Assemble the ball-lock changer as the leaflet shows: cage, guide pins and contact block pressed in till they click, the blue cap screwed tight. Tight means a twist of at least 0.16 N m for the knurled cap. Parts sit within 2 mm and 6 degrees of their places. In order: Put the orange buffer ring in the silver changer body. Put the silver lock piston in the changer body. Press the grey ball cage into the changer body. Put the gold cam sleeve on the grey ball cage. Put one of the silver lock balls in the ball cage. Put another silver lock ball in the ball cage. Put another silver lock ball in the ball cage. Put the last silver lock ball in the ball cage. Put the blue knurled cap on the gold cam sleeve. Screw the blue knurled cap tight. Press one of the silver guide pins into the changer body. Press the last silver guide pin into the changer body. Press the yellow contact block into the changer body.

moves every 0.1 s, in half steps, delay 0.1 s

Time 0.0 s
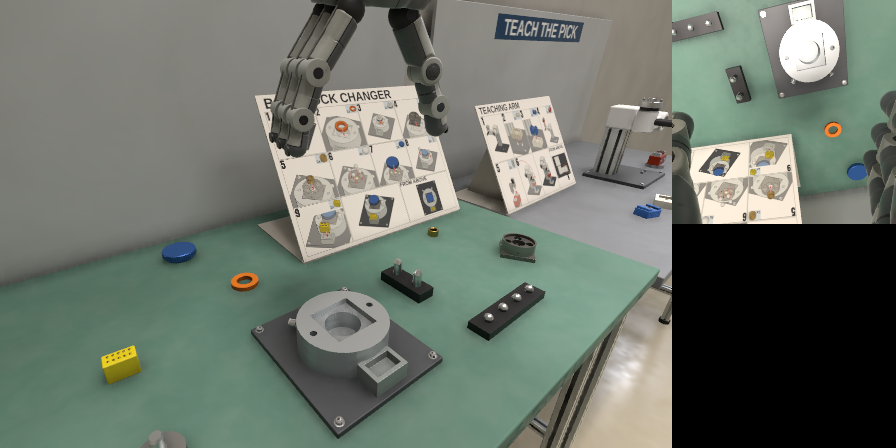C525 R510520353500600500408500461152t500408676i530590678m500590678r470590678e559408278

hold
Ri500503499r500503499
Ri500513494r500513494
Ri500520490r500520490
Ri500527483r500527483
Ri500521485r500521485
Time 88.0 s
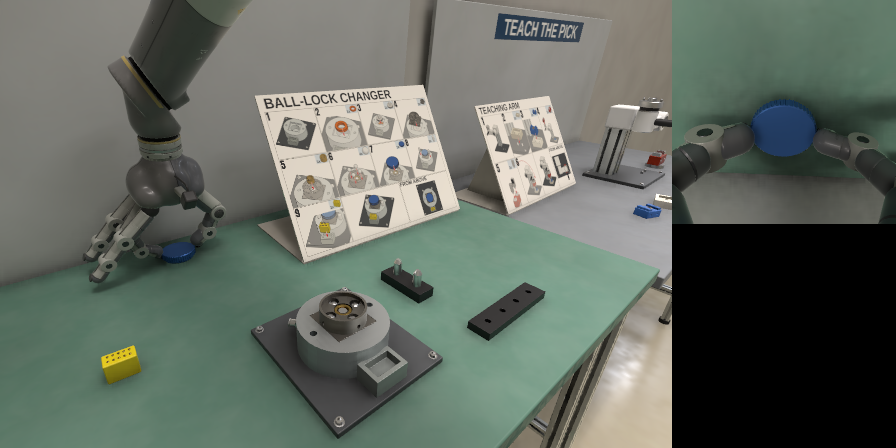C525 R432581394491599511421500438045t500465660i530624657m500534663r470624657e503474323

Rt500501500i500493506m500497499r500494505
Rt500501500i500495503m500499499r500496503
Rt500501500i500498502m500499500
Ri500499500m500499500
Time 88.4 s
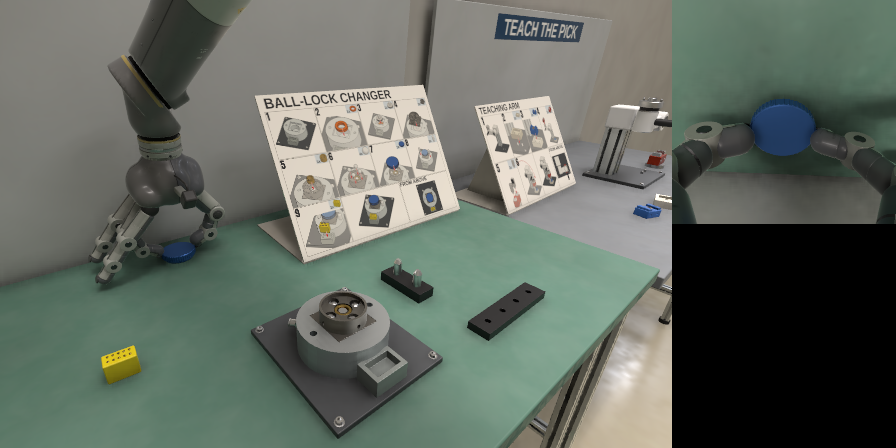C525 R432581394491599511421500438045t500464661i530616664m500532663r470617664e503474323

Rt500502498m500499498
Ri500503498r500501499
hold
R500496500t500502498m500497499
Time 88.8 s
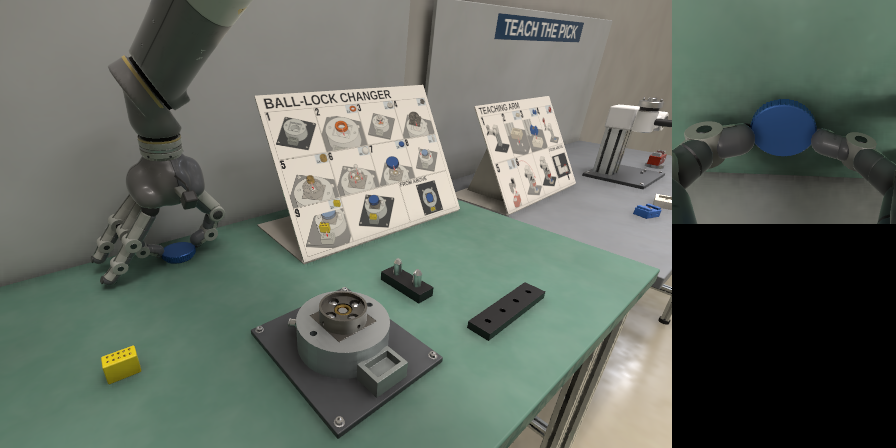C525 R432581394491599511421500438045t500464660i530612667m500533662r470615665e503474323

R501478499t500503498m500496498
R503456497i500502498m500495498r500499501
R512430492t500504498m500494498r500498501
R526416480i500501499m500493497r500497502
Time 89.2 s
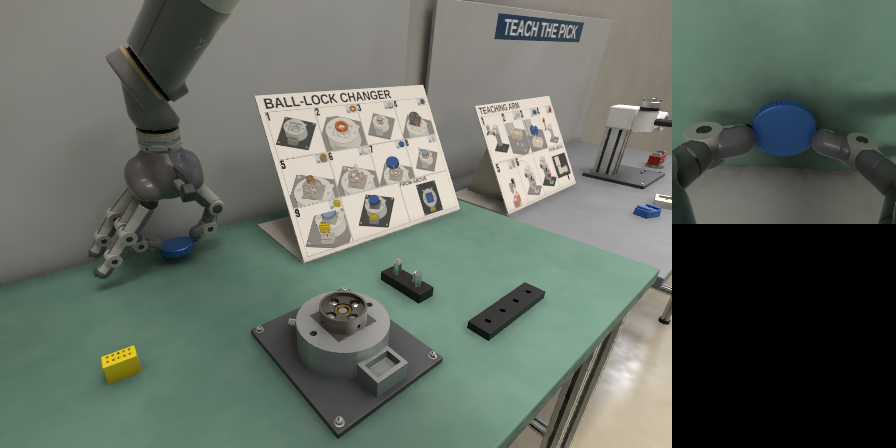C525 R432577394491599511422500438045t500465659i530617664m500533661r470616664e504470323

R545426465t500505498m500492497
R562446451i500503498m500491497r500498501
R574470440t500506497m500490496r500498502
R582488434i500502498m500489496r500498502
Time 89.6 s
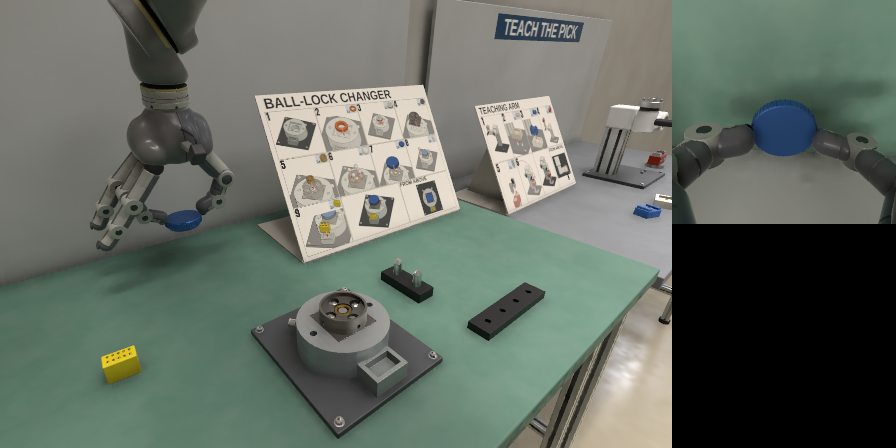C525 R442562387491599512422500438045t500465659i530615665m500533661r470613666e512448318

R587498432t500507497r500498502
R588500434499502499500i500498501m500488495r500497502
R588500431t500508497i500495503m500487495
R588500431i500494504m500486495
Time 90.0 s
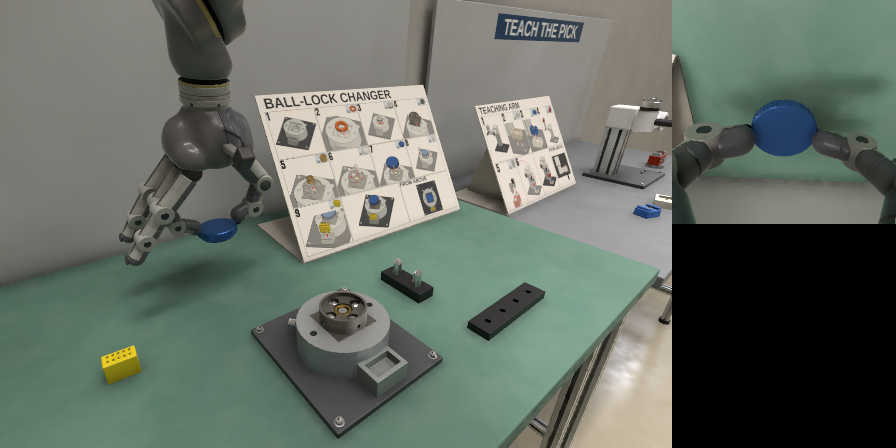C525 R460560372491599512421500438045t500465659i530616664m500533661r470610668e523430311

R587498432t500509496i500493504m500485494r500498501
R585498434
R585500431t500510496i500496503m500484493r500497501
R587500432
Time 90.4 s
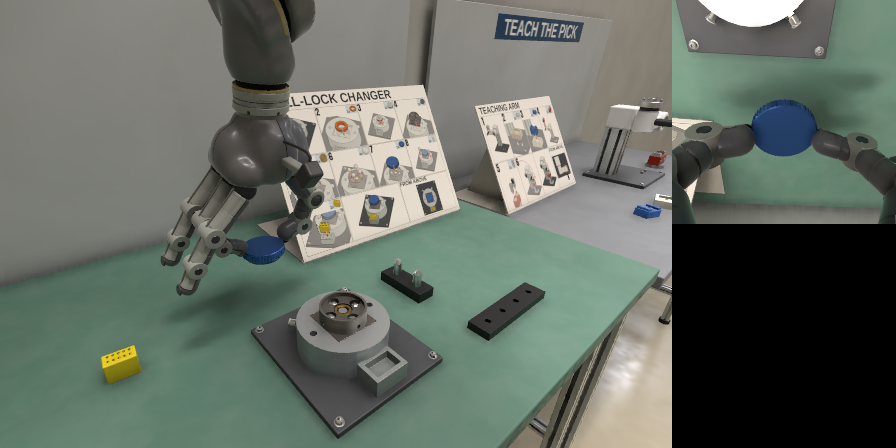C525 R480560357491599512421500438045t500465659i530608669m500533661r470608670e533418303

R583502437t500511496i500497502m500482493r500498501
R577504440t500512495i500497502m500481492r500498501
R558510453
R538514469i500497501m500480491r500497502
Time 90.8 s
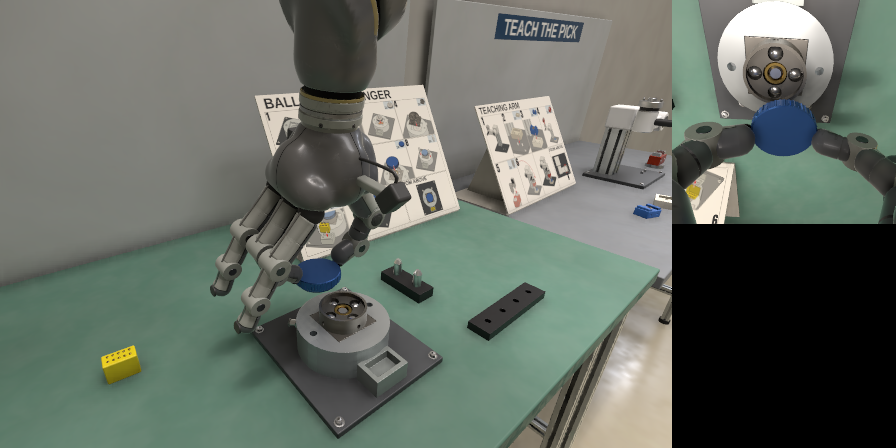C525 R498561343491599512421500439045t500465659i530605671m500533661r470605671e542410295

R519512488t500513494m500479491
Rt500514494i500497501m500478490r500497502
R500500500
Rt500515494i500498501m500477490r500497501
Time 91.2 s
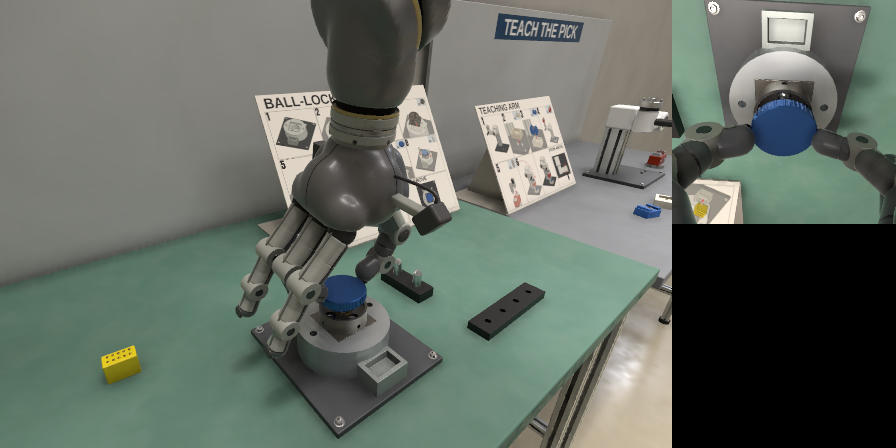C525 R504563339491599511421500439045t500465659i530601673m500533661r470602673e543409294

R500500500i500497502m500476489r500497501
R501504499
R501510499501500499500t500516493i500497502m500475488r500498501
R501510499
R500506500t500517492i500497501m500473487r500498502
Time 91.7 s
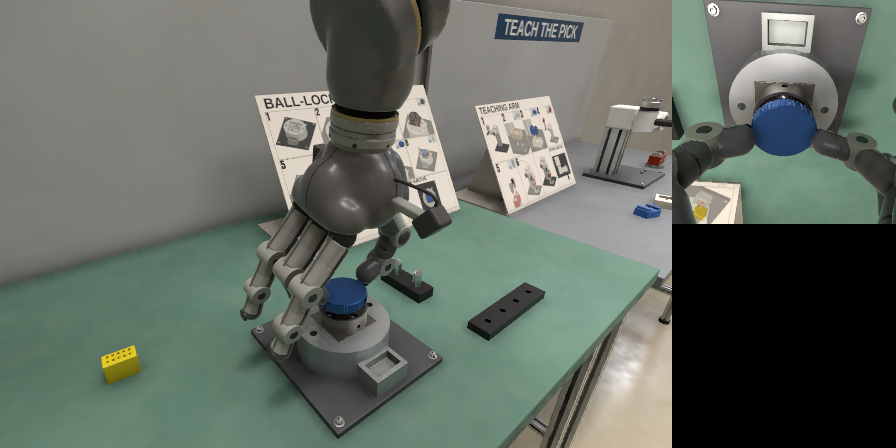C525 R504564339492599512421501439045t500465659i530598675m500533661r470598674e542410295

R501504501
R501506501r500497501
Rt500519490i500499500m500473486r500498500
hold
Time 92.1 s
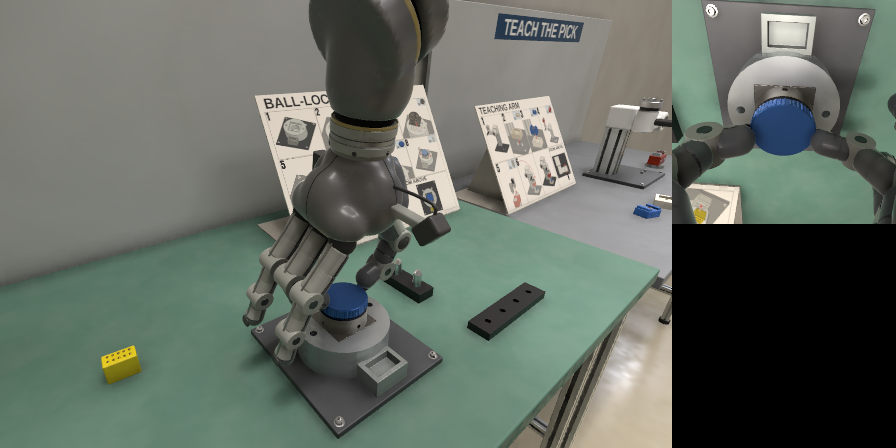C525 R504565339492599512421501439044t500465659i530595676m500532661r470595676e541410295

hold
R500504500500538500500
R499504501499576499500
R499504501500592497500
R499504501501598499500e430510459
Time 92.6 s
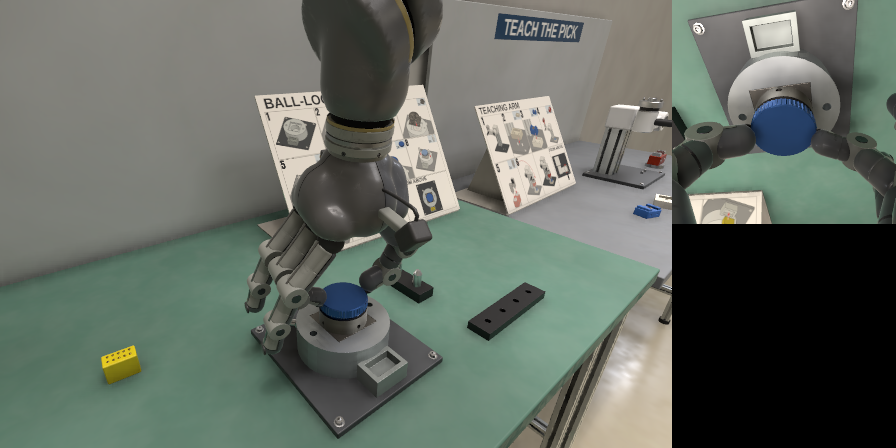C525 R504565339495599513407500463044t500465659i530594676m500532661r470595676e537410292

R499504501501604499500
R499504501500608497500
R500504503500610500500
R501504501501612499500
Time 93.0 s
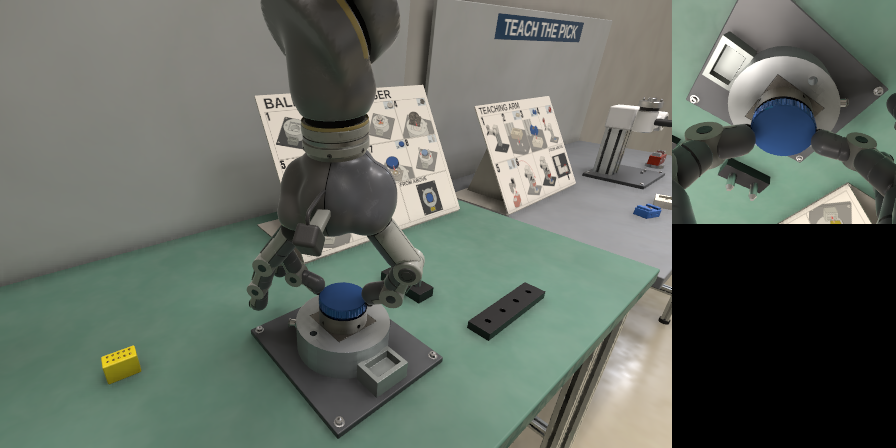C525 R504565339506599512408501540044t500465659i530594676m500532661r470595676e523413284

R501504501500614497500
R501504501499614499500
R501504501500612500500
R501504501501612499500
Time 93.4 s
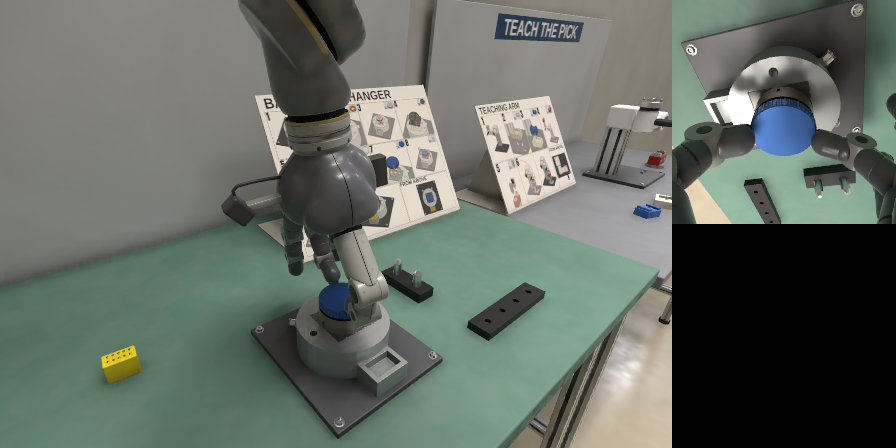C525 R504565339513599503472501596044t500465659i530595676m500532661r470595676e513418281

R501504501500612500500e461528495
R501504501500612500500
R503504500500612500500
R501504499500612500500
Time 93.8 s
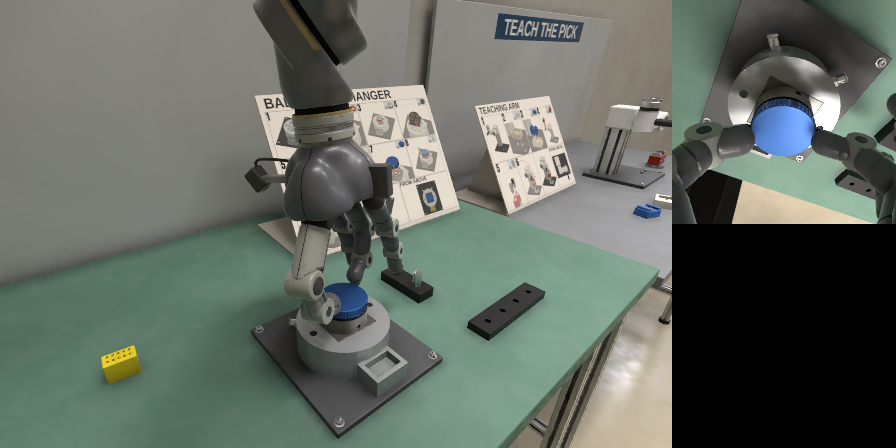C525 R504565339511599492554501584044t500465659i530595676m500532661r470595676e506423280

R501504499499612499500
R501504499499612499500
R501504499500614500500
R501504499500614500500
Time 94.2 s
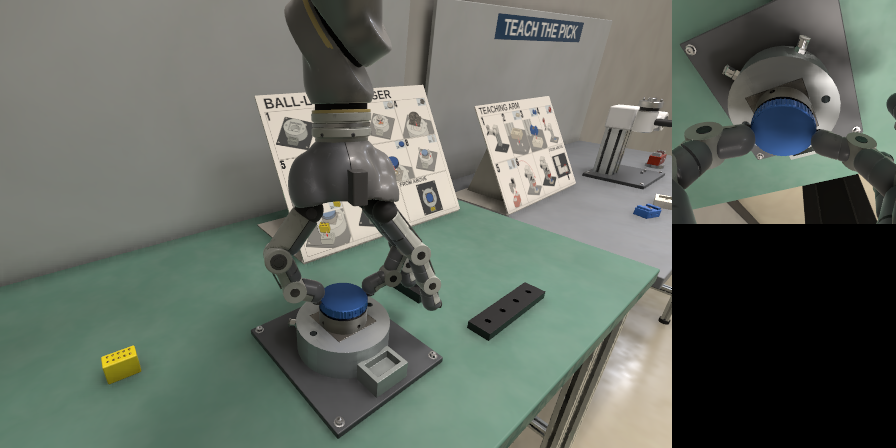C525 R504565339501599486599501513044t500465659i530595676m500532661r470595676e501427279

R501504499500612500500
R500504500500612500500
R500504500500594500500
R500504500500550500500
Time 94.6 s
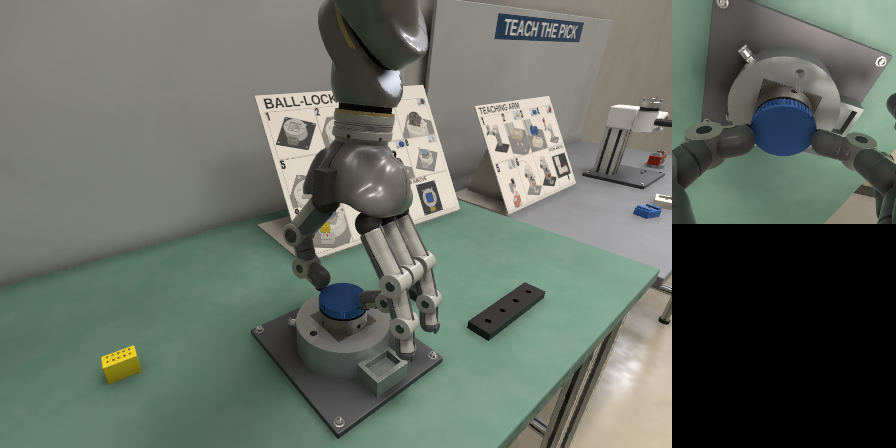C525 R504566339490599490574501433044t500465659i530595676m500532661r470595676e496430274

hold
hold
R500502500t500517493m500477490r500499501
Rt500507497m500490496
R500498500t500500501m500500501r500500499
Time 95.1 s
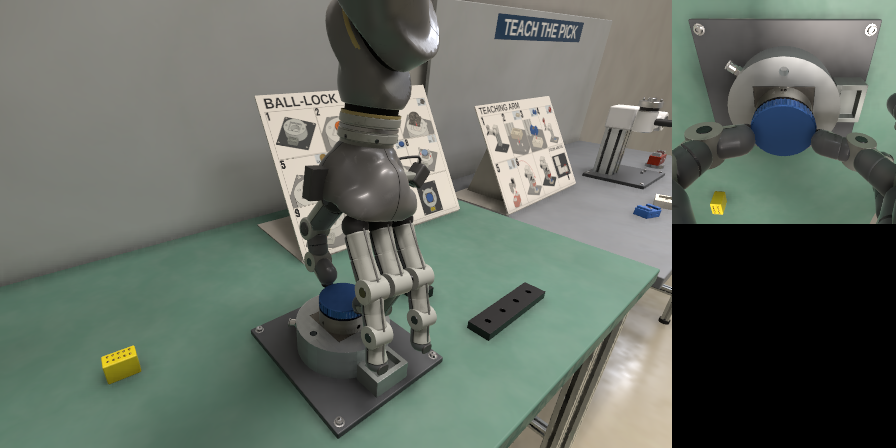C525 R504566339488599493558501418044t500465659i530595676m500532661r470595676e494432272

R500494500t500498503m500502500r500500499
R501492501500488500500t500497504m500504500
R503490500500474500500i500502499m500505502r500503499
R501494501501450499500t500499499i500514493m500504504r500516492
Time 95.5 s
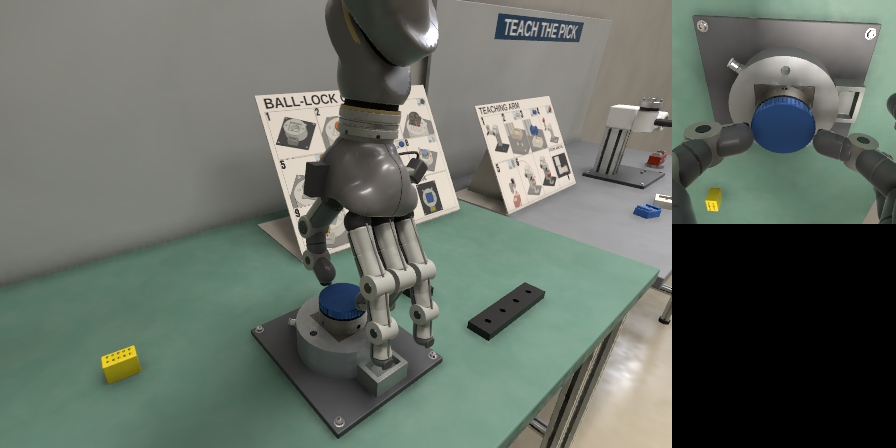C525 R505564339489599492563501422049t500462662i530595676m500535661r470595675e495431272

R501498501501424499500i500517491r500517491
R500500503501408499500i500520488r500520488e518486519
R500500503503400500500i500517488
R497500500503396500500t500499501r500510492
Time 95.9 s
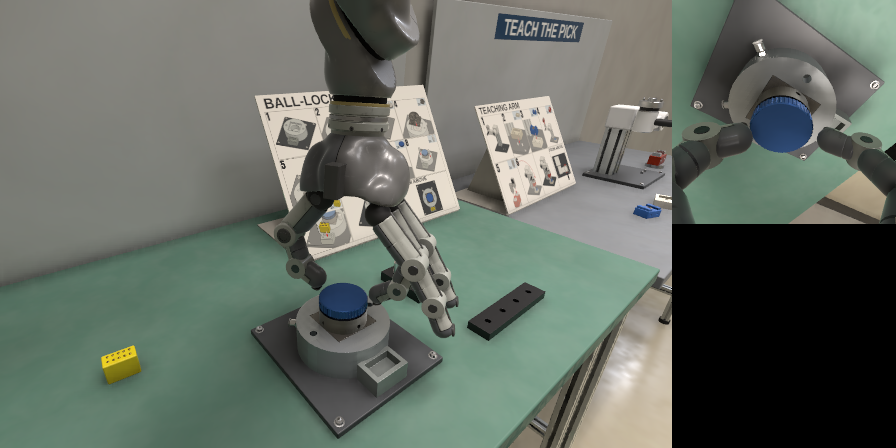C525 R505564339496599489596501472052t500462661i530614665m500538665r470615664e499427275

R499500501503396500500t500498501i500507494r500507494
R499500501503398500500
R499500501503398500500i500502498
R497498500501398501500
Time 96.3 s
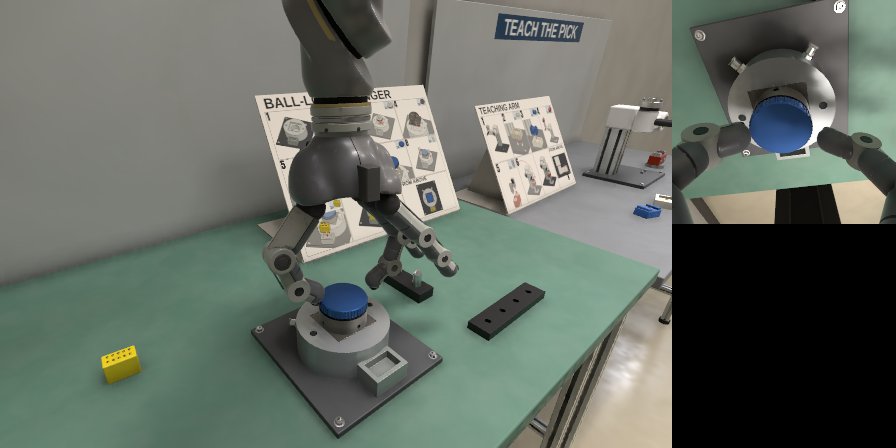C525 R505564339504600491586501551054t500461662i530624658m500538665r470624658e504423278

R499500499501398501500
R500500500502398504500i500501500
R499500499502396504500
R499498499500396503500
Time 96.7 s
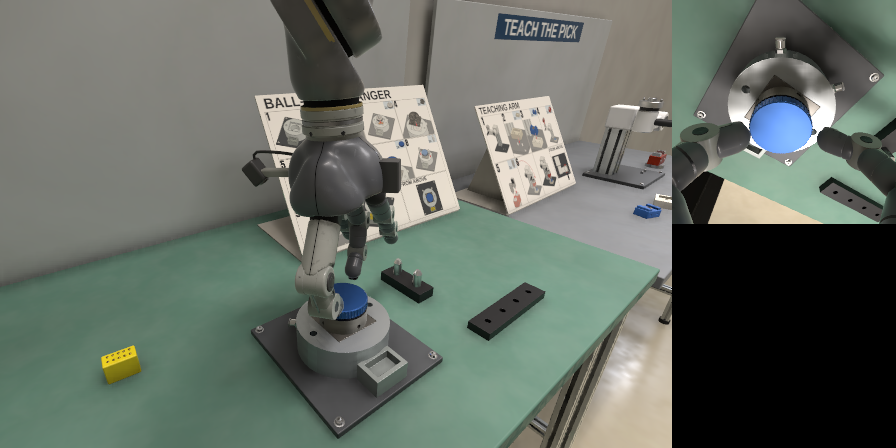C525 R504564340507600498523501597054t500460663i530625656m500538665r470624657e512418281

R499500499500398503500
R499500499500398503500e535486515
R501500499499398501500
R500500497497398503500
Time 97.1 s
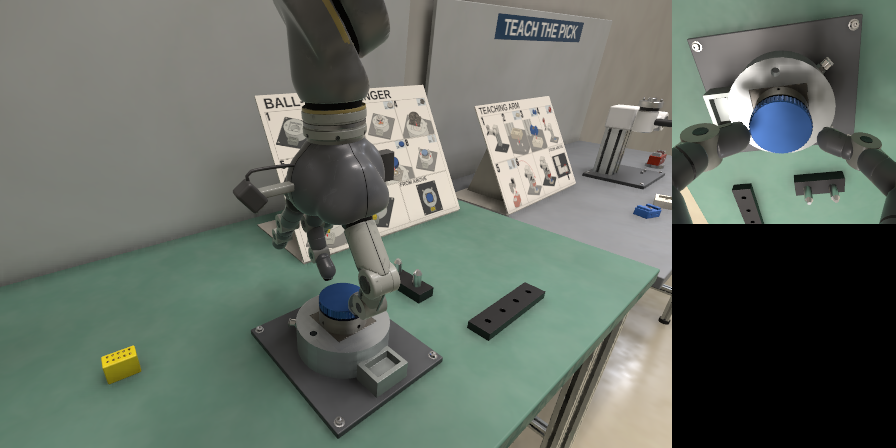C525 R504564339505600503445500583054t500460662i530625657m500538665r470624657e520414284

R499500499497398503500
R500498500496398502500
R501500499496398502500
R501502499497398500500
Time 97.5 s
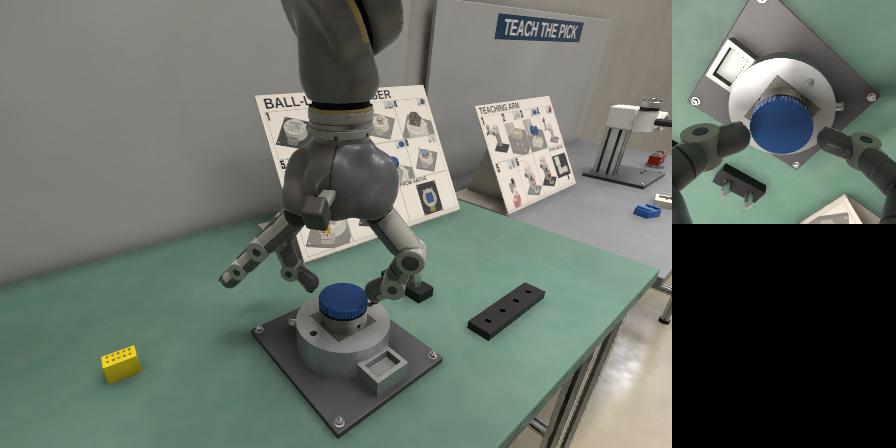C525 R504564339501600503402501518054t500460662i530625657m500538665r470624657e529412290

R501504499497398500500
R501508499497398500500
R501510499496404499500e518508524
R500508500497442500500
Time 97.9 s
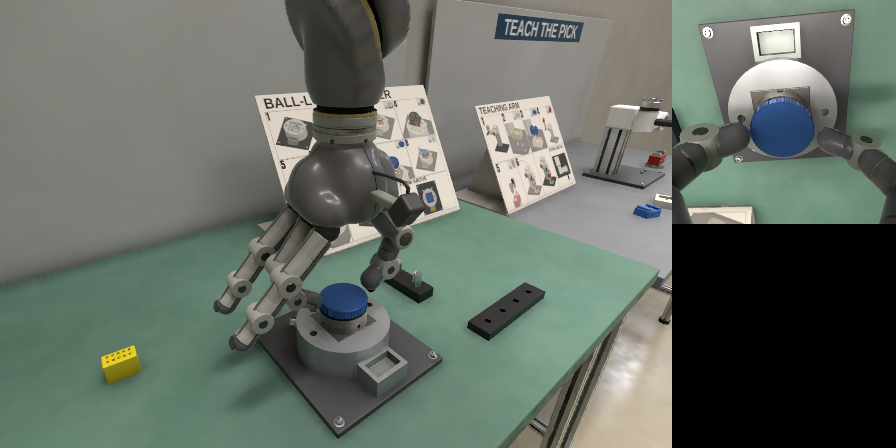C525 R504565339500600501419500442054t500460662i530625657m500538665r470624657e536412296

R499504499500482500500
hold
hold
Rm500496495
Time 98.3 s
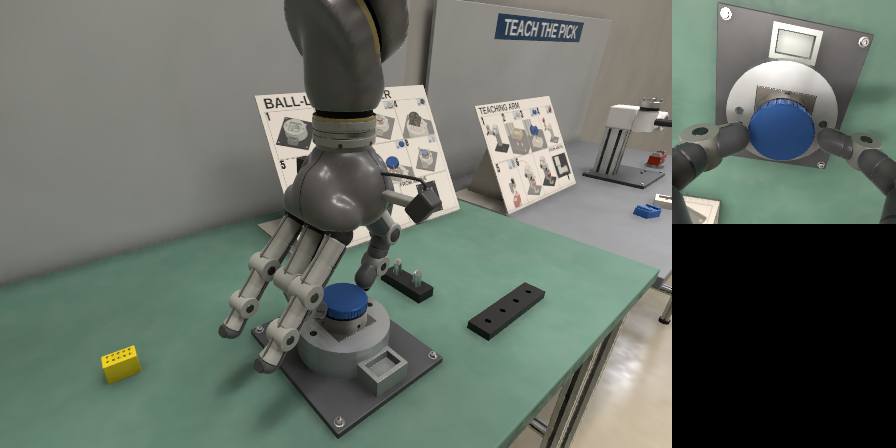C525 R504566339500600500430500429054t500460662i530625657m500538665r470624657e537413298

Rm500495495
Rm500495496
Rm500496499
Rt500501500m500499500
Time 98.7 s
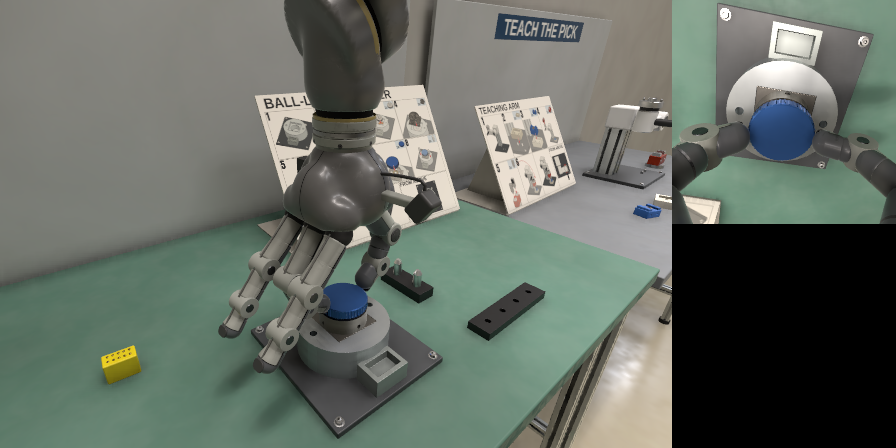C525 R504566339500600500429500429049t500460662i530625657m500533660r470624657e537413298

Rt500507498i500498502m500493498r500498502
Rt500514495i500495504m500482493r500493506
Rt500520491i500492507m500473486
Ri500493506m500472485r500492506
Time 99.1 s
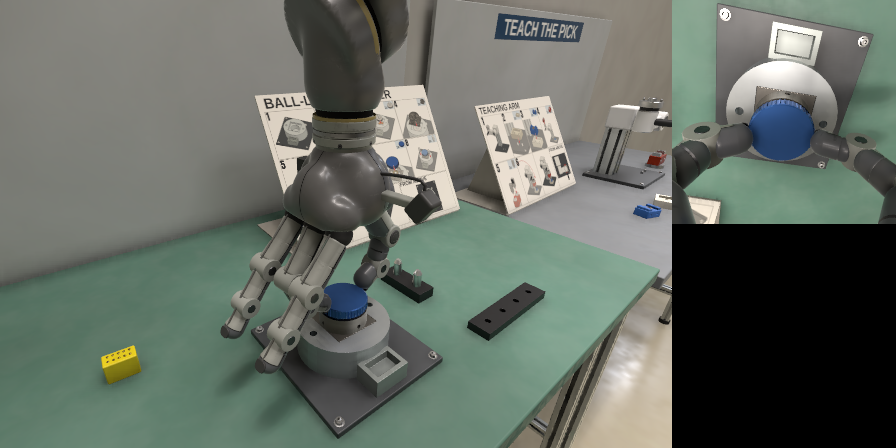C525 R504566339500600500429500429045t500463661i530621660m500532660r470620661e537413298

Rt500519491i500492506m500471485r500492506
R500500500499508501500i500491506r500492506
R501500501499544501500i500493505r500492505
R500500503500584500500i500492505r500492505
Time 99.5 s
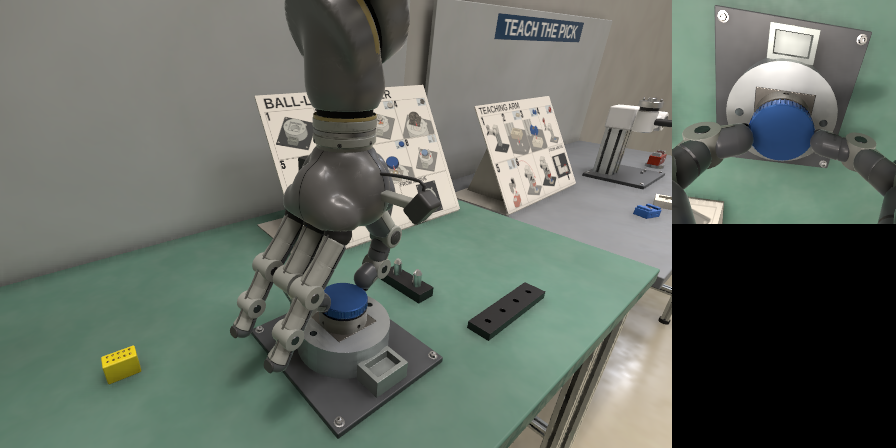C525 R504566339500600500424500435045t500463660i530611668m500532660r470611668e537413297

R499500501500602500500t500518492i500492505r500492505
R500500503500606500500r500492505
R501500501500606500500i500495503r500493504
R501500501500604500500
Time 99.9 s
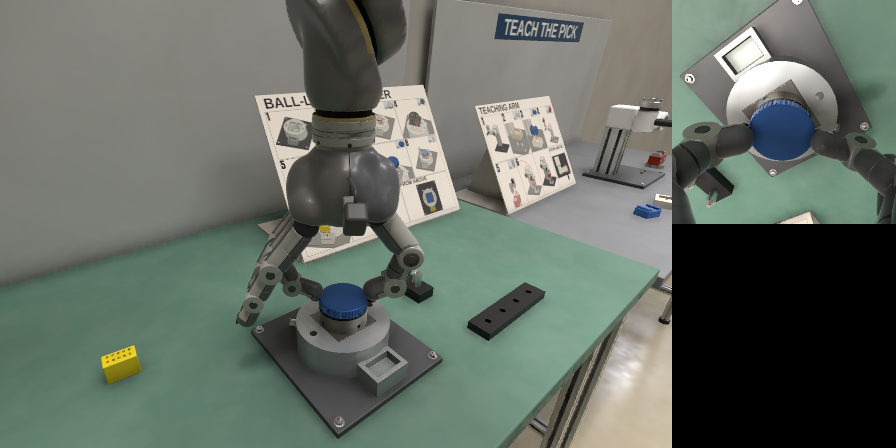C525 R504566339500600500400500507045t500463660i530603673m500532660r470601674e532413294

R501500501500604500500
R501500501500604500500
R501500501500604500500e463506475
R503500500500604500500
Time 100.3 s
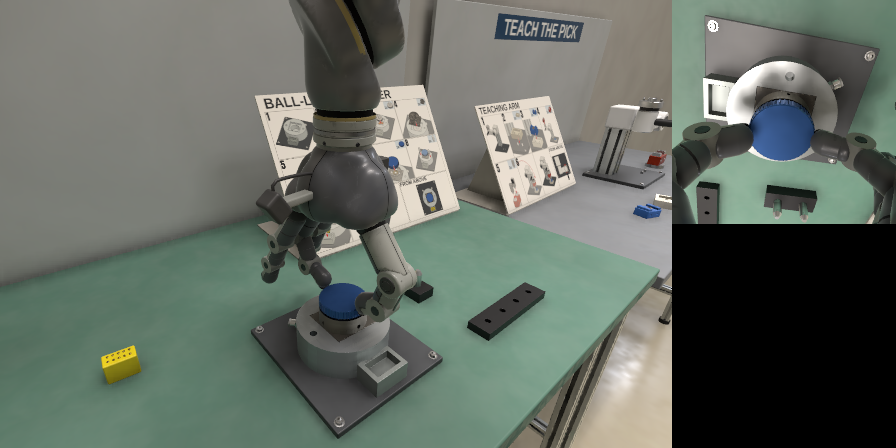C525 R504566339500600500437500577045t500463660i530601674m500532660r470598675e526414290

R503500500501604499500
R503500500501602499500
R503500500500604500500
R503500500500604500500
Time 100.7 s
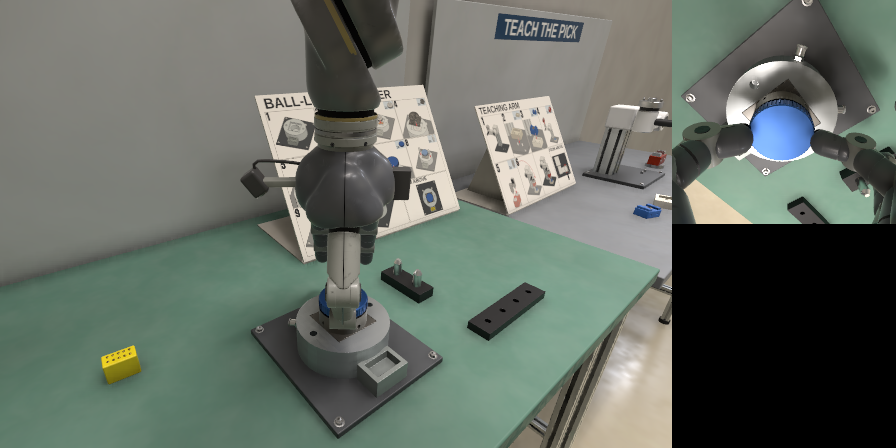C525 R504566339500600500513500599045t500463660i530601674m500532660r470598675e518416284

R503500500500604500500
R501500499500604500500
R501500499499604499500
R501500499500602497500
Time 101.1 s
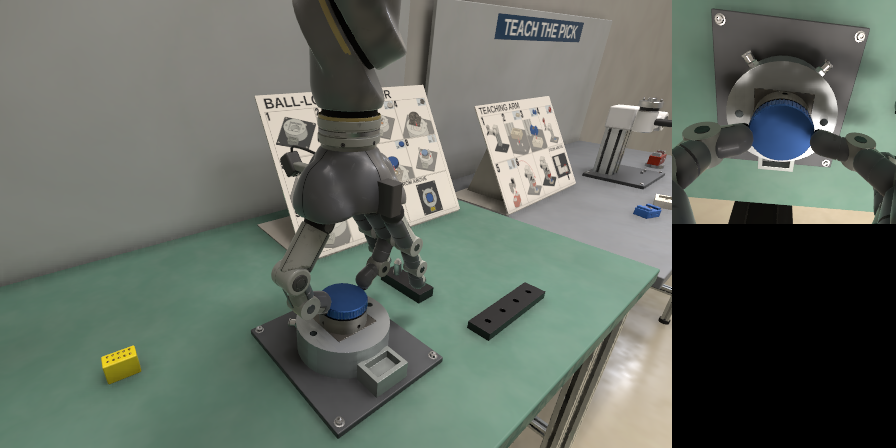C525 R505566339499600500581501558045t500463661i530601674m500531660r470598675e510419279

R501500499501602499500e452528463
R501500499500604500500
R501500499500604500500m500471484r500499500
R500500500501604499500
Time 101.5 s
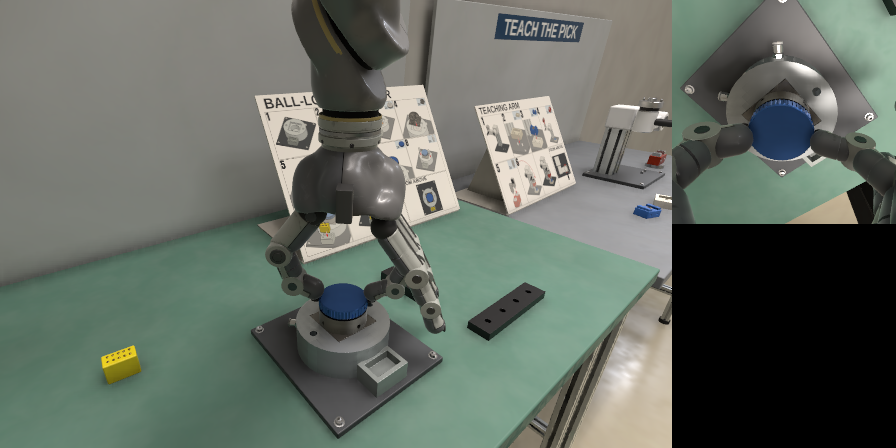C525 R505566339499600499598501481045t500463661i530601674m500531660r470598675e500425272

R500500500500604497500
R500500500499596499500r500497501
R500500500500558500500
hold
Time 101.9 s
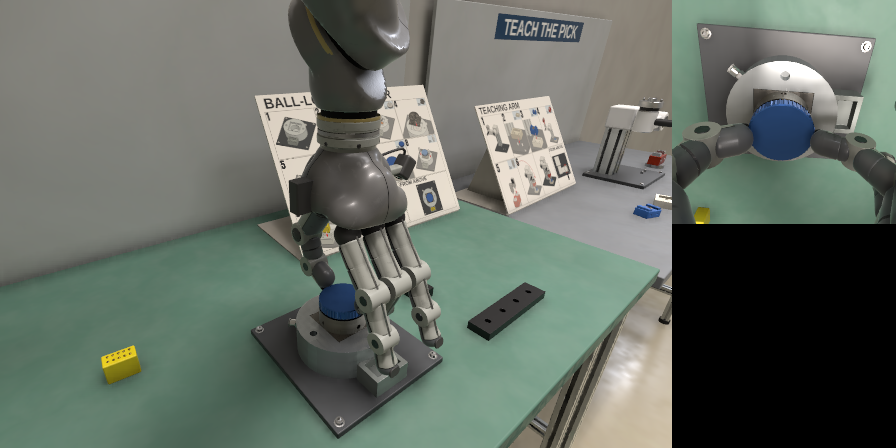C525 R505566338500600500559500420045t500463660i530601674m500531660r470596676e491433264

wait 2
Rt500509497m500484493
R501498501t500499500m500499500
R501496501t500498502m500501500
R501494501t500497504m500503500
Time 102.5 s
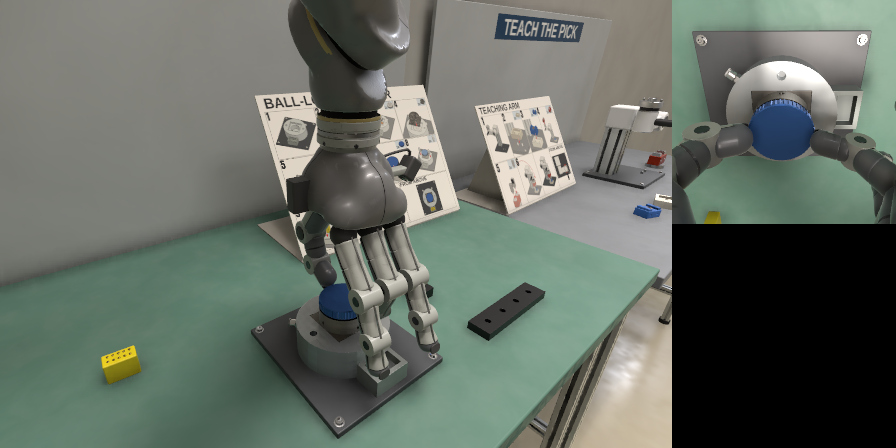C525 R505566338500600500557500418045t500463660i530601674m500531661r470595676e490434263

R500490500500488500500t500498505m500504501
R500490500500472500500t500500501i500508495m500506504r500510495
R501494501499448499500t500501499i500514491m500504504r500517491
R501500501499424499500i500514491r500517490
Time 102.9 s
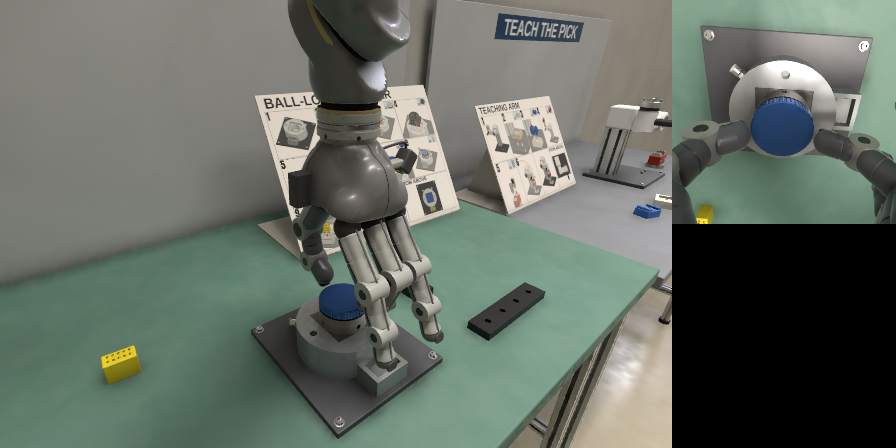C525 R505564339500600500565501424052t500460665i530602673m500536662r470596675e492432264

R501500501500408500500t500500499i500513490r500516489
R501498501500400500500i500511491r500514490
R501498501500398500500r500511492
R499500501499398501500i500505495r500506495
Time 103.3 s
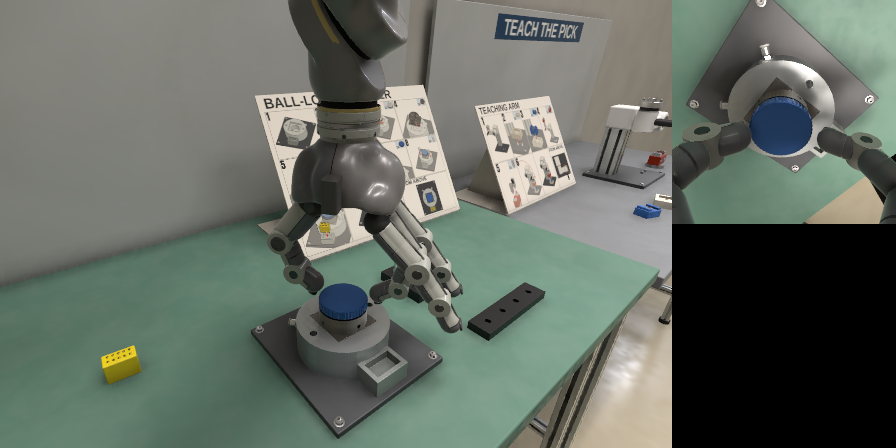C525 R505564339501600500598499483054t500461663i530619662m500538665r470618662e500425270

R499500501499398501500i500503498
R499500501500398500500
R499500501500398500500
R499498501500398500500
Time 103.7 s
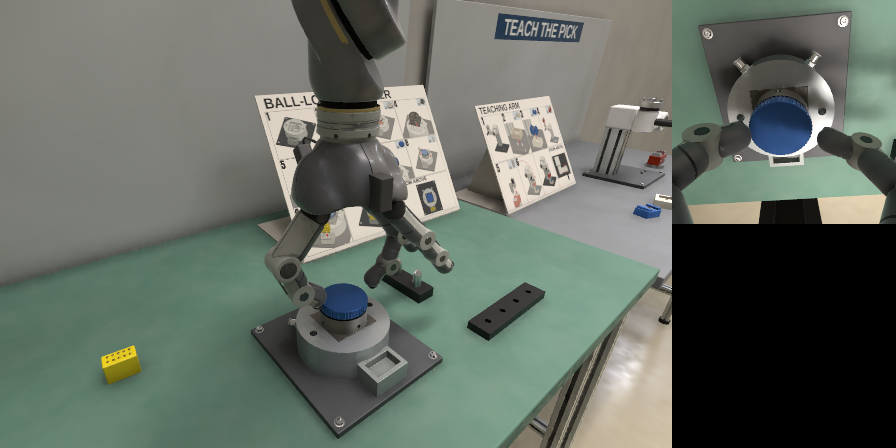C525 R505564339500600500581500559054t500461663i530625657m500538665r470624657e510419277

R499498501499398501500
R499500501499398501500
R499500501500398500500e530490521
R499500499500398500500
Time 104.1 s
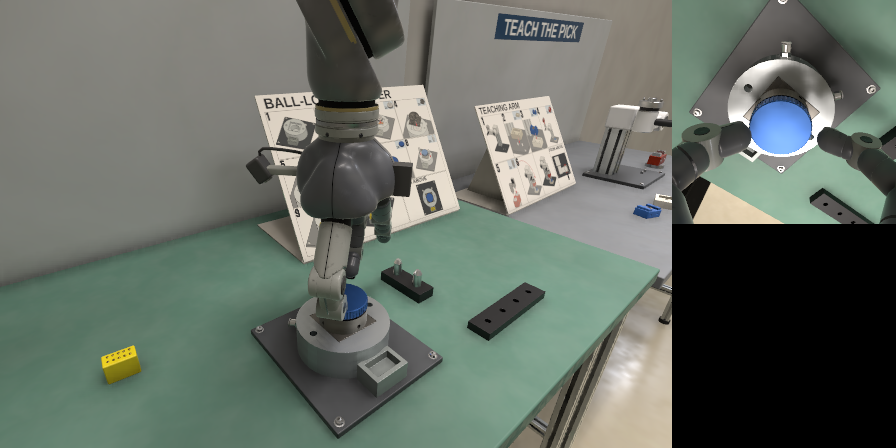C525 R504564340500600500513500599054t500461663i530625657m500538665r470624657e518415283

R499498499500398500500
R500500500500398500500
R499500499499398501500
R499500499499398501500
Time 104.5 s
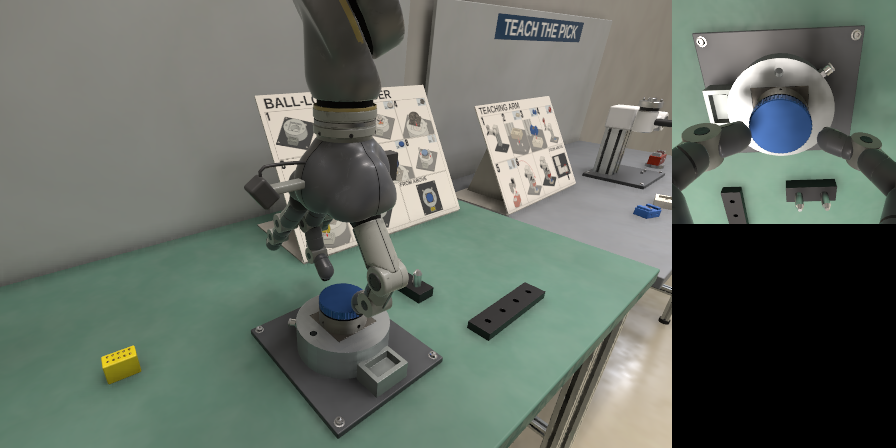C525 R504564340500600500438500578054t500461663i530625657m500538665r470624657e525413288

R500500497500398500500
R500500497500398500500
R500502497500396500500e521500516
R501504499500396500500
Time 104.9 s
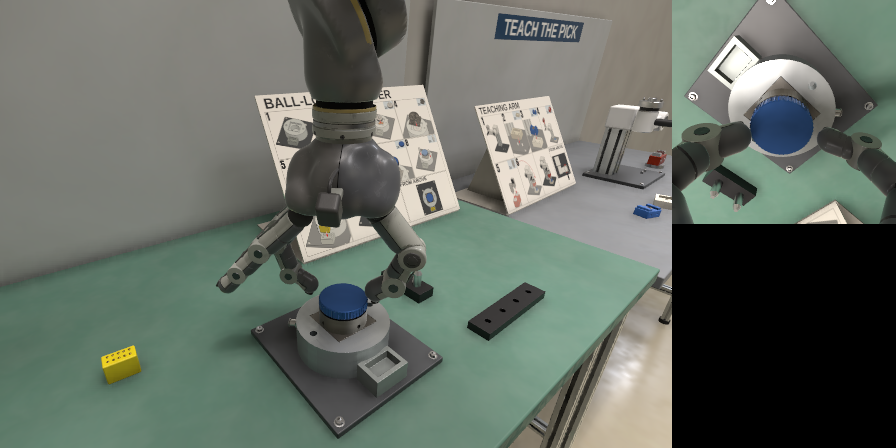C525 R504564339500600500400500509054t500461663i530625657m500538665r470624657e532412293

R501508499500398500500
R501510499500406500500
R501508499500444500500
R500502500500482500500
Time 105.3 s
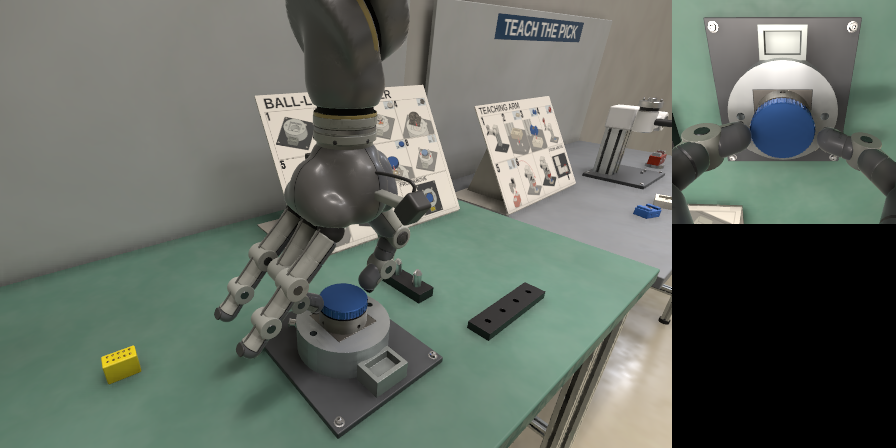C525 R504566339500600500423500436054t500461663i530625657m500538665r470624657e537413297

hold
hold
Rt500502496m500496495
Rt500504495m500495495
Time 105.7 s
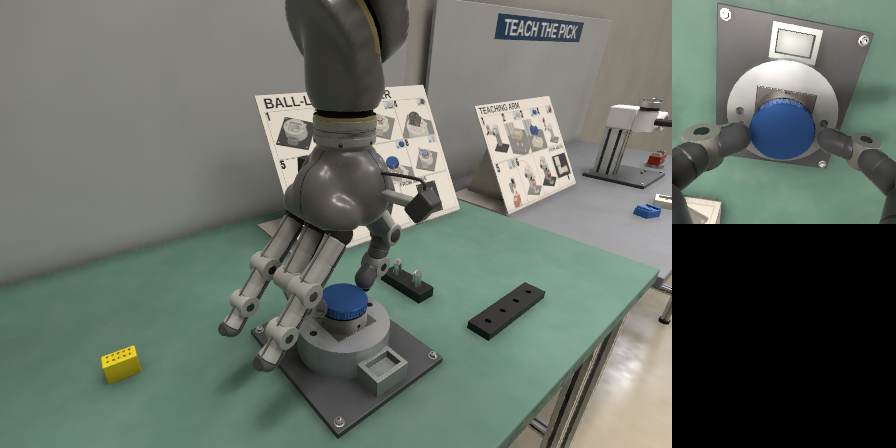C525 R504566339500600500429500430054t500461663i530625657m500538665r470624657e537413298

Rm500495497
Rt500503498m500496499
Rm500495500
Rt500500503i500499501m500495498
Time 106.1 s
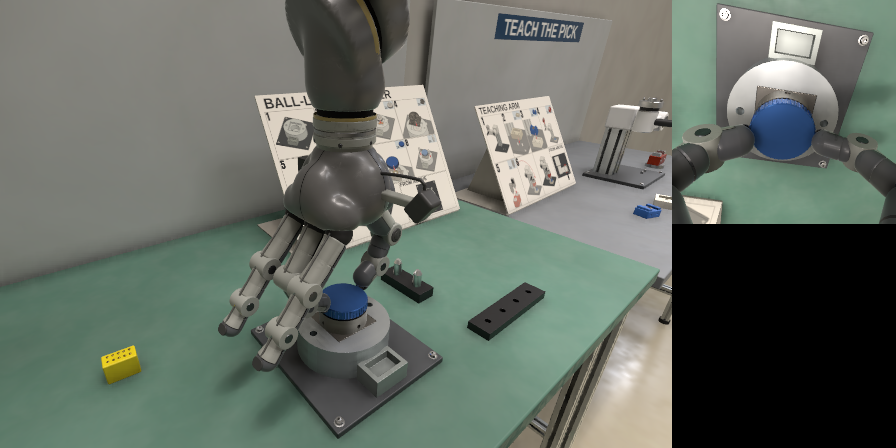C525 R504566339500600500429500430045t500464658i530625657m500532660r470624657e537413298

Rt500508500i500495504m500484493r500495504
Rt500516496i500493506m500475487r500493506
Rt500519494i500493506m500472486r500492506
Rt500519492i500492506m500471485r500492506
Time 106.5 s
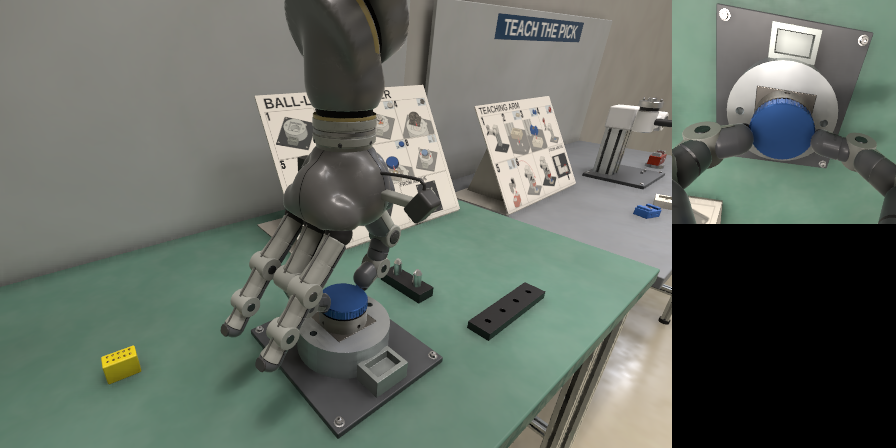C525 R504566339500600500429500430045t500463660i530621661m500532661r470621660e537413298

R500502500499508501500t500519491i500492506r500492506
R500502500499546501500i500492506r500492505
R500502500499586501500i500492505r500492505
R500502500500602500500i500493505r500492505
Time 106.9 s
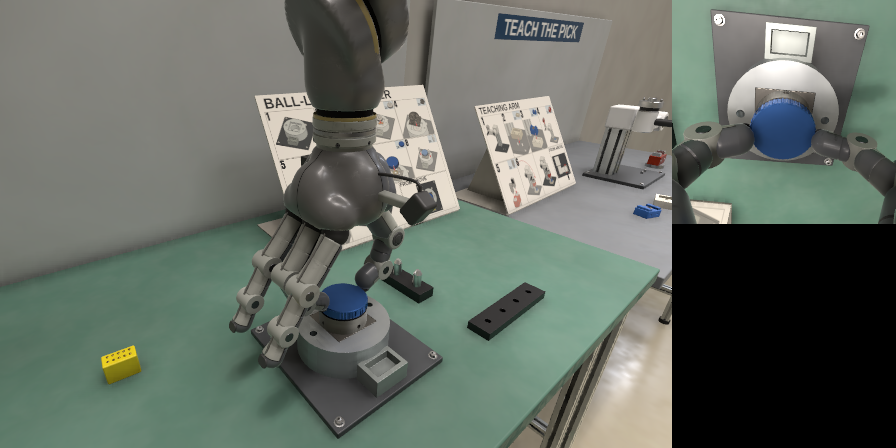C525 R504566339500600500419500442045t500464660i530612668m500532661r470611668e536413297

R500502500500604500500r500492505
R501502501499604501500i500496502r500492505
R501502501499604501500i500502499r500493503
R501502501500604500500i500502498e465504477
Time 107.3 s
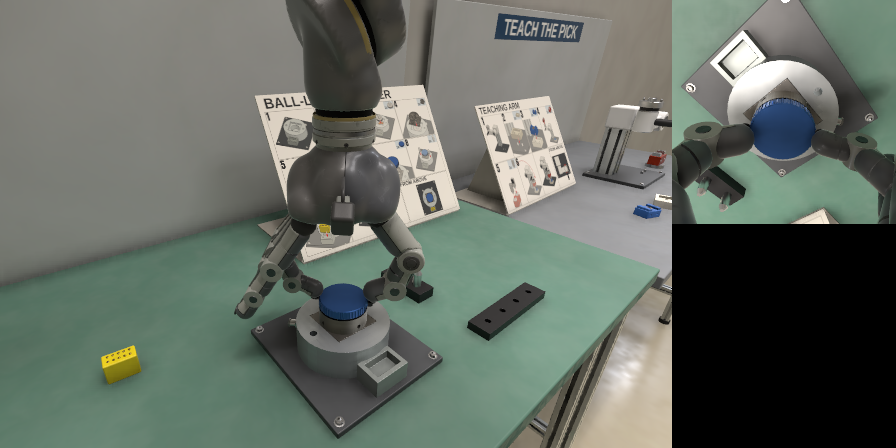C525 R504566339500600500402500518045t500464660i530604673m500532661r470601674e530413293

R501502501501604499500i500499500r500497501
R501502501501604499500i500498501r500498501
R503502500500604500500i500495503m500471486
R503502500500604500500
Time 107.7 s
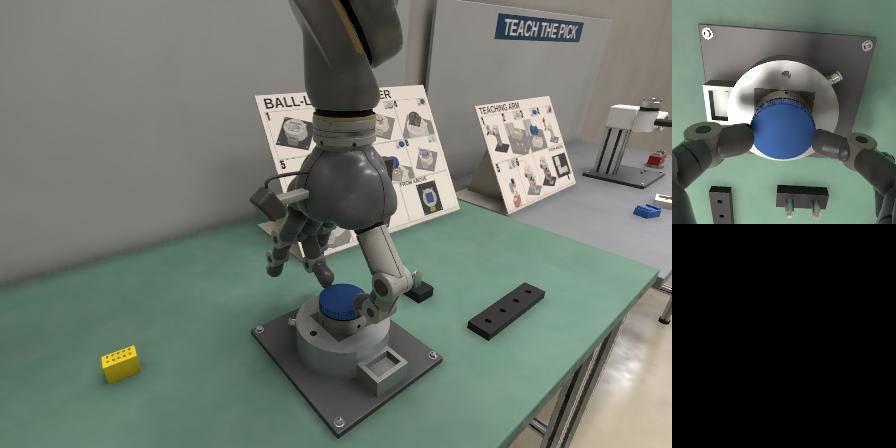C525 R504566339501600500445501584045t500464660i530604672m500532661r470596676e522415288

R503502500500604500500
R503502500501604499500
R503502500501604499500
R503502500501604499500
